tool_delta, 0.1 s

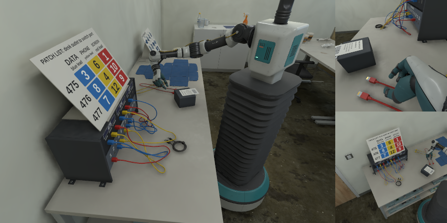R -14 639 1208, 60 76 -24, -36 0 -93, 13, tips 14 27 124, 15 67 126, 7 43 74, -10 40 66, -21 39 59. Base. Camera 683, 0 58 81, 100 0 0

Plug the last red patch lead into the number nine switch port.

R503501506500500500501t500500500i500500500m500500499r500500500l500500500 B500500500
